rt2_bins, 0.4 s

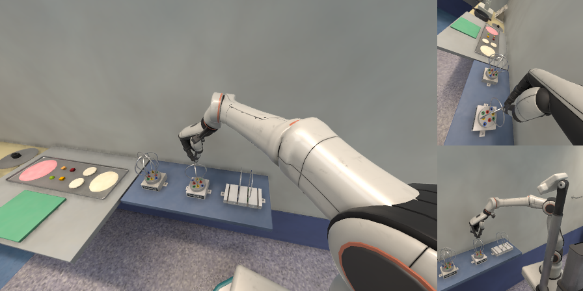R 409 475 238, -1 -1 -100, 21 98 -1, 0, tips 21 59 176, 25 74 178, 9 62 101, -14 57 90, -30 56 81. Base. Camera 19 192 691, 71 31 -63, 40 -92 0

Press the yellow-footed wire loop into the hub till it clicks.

0 128 127 128 127 127 47 255 126 110 134 125 146 135 128 128 123 128 129 123 128 129 124 128 128 128
